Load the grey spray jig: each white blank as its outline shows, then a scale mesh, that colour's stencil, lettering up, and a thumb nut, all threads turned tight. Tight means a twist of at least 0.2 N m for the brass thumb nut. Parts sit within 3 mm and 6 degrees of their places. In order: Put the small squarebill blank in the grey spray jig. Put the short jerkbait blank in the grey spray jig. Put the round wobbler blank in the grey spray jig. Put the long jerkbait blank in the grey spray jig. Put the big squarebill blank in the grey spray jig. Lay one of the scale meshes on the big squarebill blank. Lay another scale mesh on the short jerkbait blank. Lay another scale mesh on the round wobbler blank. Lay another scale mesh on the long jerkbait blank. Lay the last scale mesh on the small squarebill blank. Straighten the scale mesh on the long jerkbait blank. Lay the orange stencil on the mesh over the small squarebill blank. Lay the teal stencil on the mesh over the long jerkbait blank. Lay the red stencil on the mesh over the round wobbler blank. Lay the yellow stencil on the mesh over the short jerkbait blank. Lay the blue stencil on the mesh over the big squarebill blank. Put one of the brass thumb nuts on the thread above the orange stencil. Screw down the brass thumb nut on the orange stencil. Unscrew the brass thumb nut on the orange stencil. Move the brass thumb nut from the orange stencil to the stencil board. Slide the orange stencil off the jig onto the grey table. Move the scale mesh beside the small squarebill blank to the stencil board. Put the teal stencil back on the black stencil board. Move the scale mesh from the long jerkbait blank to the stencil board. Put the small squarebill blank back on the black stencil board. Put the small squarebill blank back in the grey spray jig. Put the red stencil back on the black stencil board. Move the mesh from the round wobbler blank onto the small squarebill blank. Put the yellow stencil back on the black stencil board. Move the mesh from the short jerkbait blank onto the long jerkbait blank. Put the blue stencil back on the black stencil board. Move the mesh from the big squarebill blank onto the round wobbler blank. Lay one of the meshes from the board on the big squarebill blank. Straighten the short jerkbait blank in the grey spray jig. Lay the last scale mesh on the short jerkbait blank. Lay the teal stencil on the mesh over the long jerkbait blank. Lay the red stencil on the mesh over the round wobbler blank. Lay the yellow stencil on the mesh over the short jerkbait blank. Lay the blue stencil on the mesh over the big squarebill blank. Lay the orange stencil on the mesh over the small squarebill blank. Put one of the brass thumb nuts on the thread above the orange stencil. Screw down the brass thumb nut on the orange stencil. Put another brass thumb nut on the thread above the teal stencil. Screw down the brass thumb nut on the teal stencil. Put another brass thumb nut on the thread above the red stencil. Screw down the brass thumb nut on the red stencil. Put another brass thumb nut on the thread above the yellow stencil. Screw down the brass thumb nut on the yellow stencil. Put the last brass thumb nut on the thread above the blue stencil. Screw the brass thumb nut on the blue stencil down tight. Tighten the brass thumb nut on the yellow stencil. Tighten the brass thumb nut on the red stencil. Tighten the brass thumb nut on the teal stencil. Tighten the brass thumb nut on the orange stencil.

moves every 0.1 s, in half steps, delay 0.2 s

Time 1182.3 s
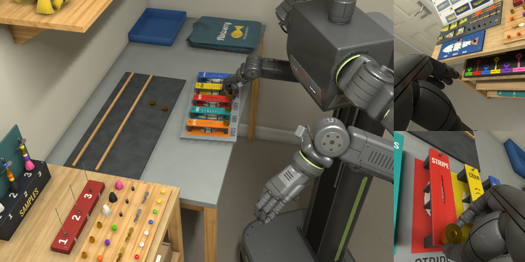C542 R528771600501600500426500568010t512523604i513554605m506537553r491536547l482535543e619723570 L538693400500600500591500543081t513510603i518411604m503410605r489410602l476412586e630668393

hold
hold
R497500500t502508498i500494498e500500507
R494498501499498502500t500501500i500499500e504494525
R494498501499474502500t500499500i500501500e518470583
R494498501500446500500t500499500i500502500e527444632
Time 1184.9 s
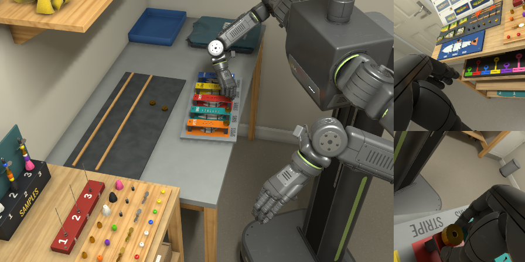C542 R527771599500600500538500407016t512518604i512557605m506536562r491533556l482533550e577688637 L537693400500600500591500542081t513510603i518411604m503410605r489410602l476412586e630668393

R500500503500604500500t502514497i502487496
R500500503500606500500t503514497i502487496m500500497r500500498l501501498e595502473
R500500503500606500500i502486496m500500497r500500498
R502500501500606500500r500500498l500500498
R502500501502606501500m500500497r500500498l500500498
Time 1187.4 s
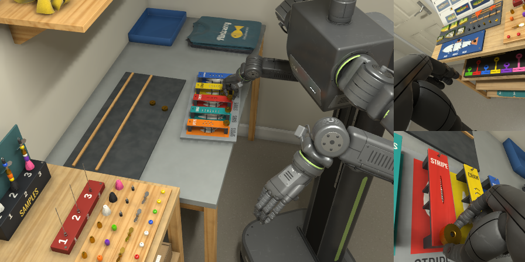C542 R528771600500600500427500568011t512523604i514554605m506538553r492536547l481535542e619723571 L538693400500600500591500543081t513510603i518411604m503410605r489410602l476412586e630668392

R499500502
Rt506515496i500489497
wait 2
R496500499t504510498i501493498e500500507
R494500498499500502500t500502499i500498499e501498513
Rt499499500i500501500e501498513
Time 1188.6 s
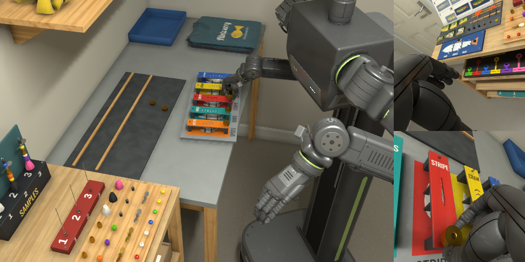C542 R527770600499600499427500568016t511519604i513557605m506538553r492536547l481535542e619722573 L538693400500600500591500543081t513510603i518411604m503410605r489410602l476412586e630668393

Rt501495500i500506500m500500505r500499504l500499503
Rt500498500i500503500m500500505r500498504l501499505
R500494503i500502500m500499504r500499504e502498511
R500480503m500499504r500499504l501499503e504492528
R489468502r500500503e496492549
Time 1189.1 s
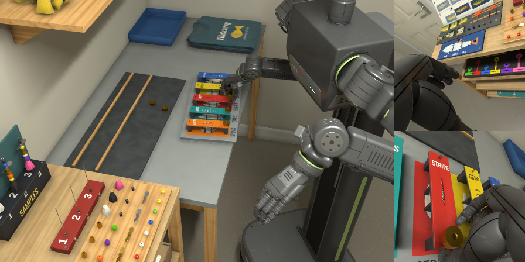C542 R527770600499600499427500568025t513513604i513564605m506537559r492534552l482533548e619722574 L538693400500600500591500543081t513510603i518411604m503410605r489410602l476412586e630668393

R470462500500498500500l500500501e477500568
R436468500500494500500l500500501e443512595
R397480499500490500500e400526613
R365490498500488500500e365536597
R348496498498484499500
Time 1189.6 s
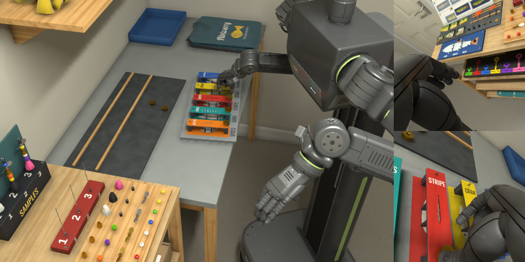C542 R518764599499600499425500566025t513513604i513565605m506537562r492534555l482533550e611724589 L538693399500600500591500542081t513510603i518411604m503410605r489410602l476412586e630668393

R339496496500482500500e340532549
R338496495500480500500e339518540
R340500494500480500500e341508527
R340506494500480500500
R355520495500482500500
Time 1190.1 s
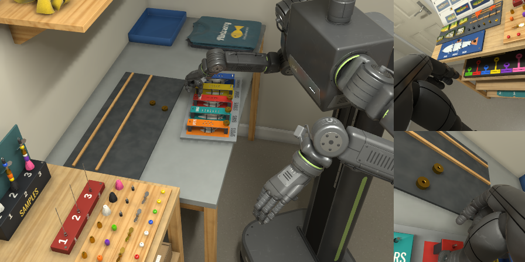C542 R484764598501600500417501556025t513513604i513565605m506537562r492534555l482533550e577730601 L537693400500600500591500543081t513510603i518411604m503410605r489410602l476412586e630668393

R379536496500486503500
R416546496
R455548497500494503500
R484540498
R498524499499498502500
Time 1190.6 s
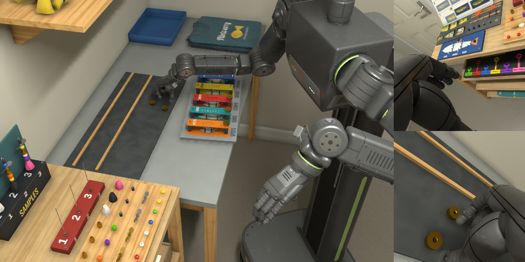C542 R460771597501600500412501548025t513513604i513565605m506537562r492534555l482533550e556729598 L537693400500600500591500542081t513510603i518411604m503410605r489410602l476412586e630668393

hold
hold
R500502500
hold
hold
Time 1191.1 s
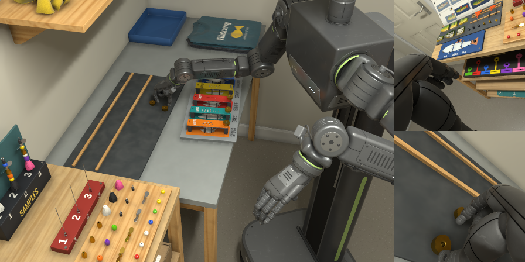C542 R460774597500600500412500547025t513513604i513565605m506537562r492534555l482533550e556730597 L537693400500600500591500543081t513510603i518411604m503410605r489410602l476412586e630668393

hold
hold
R503498500
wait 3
R506502505
R508506506
R508512506
R505518504
R503524502
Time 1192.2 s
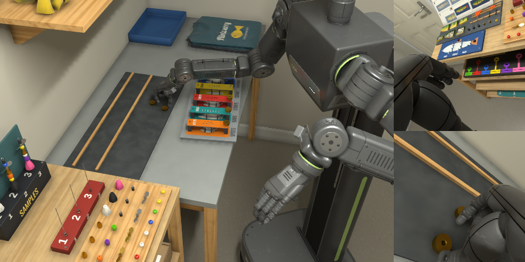C542 R461775597500600500412500547025t513513604i513565605m506537562r492534555l482533550e556730597 L537693400500600500591500542081t513510603i518411604m503410605r489410602l476412586e630668393

R502528501
R502526501
R502520501t500503500i500498500
R502512501t500505500i500496500
R502506501499500502500i500496500
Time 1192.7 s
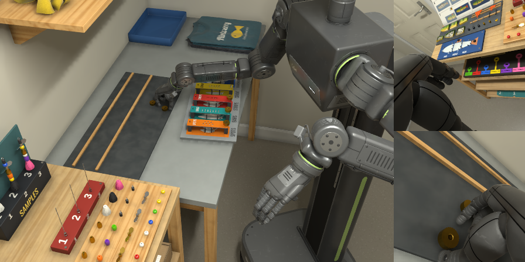C542 R461780597500600500412500547025t513514604i513565605m506537562r492534555l482533550e556730596 L537693400500600500591500543081t513510603i518411604m503410605r489410602l476412586e630668393

Rt500504500i500496500
Rt500504500i500496500
Rt500504500i500496500
Rt500504500i500496500
Rt500504500i500496500
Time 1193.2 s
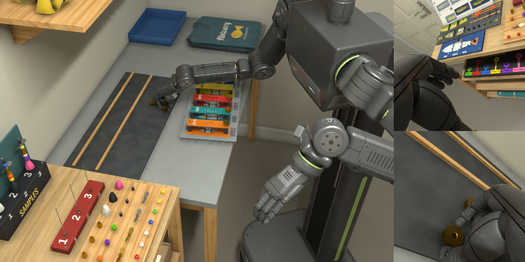C542 R461781597500600499412500547016t513520604i513559605m506537562r492534555l482533550e557730596 L537693400500600500591500543081t513510603i518411604m503410605r489410602l476412586e630668393

Rt500504500i500496500
Rt500502500i500498500
Rt500506498i501494498m500500499r500500499l500500499
R502492501t500511497i501490497m500500497r500500497l500500498
R502478501t501512497i502489497
R505462504500494500500t501512497i502489497m500500497l501500498
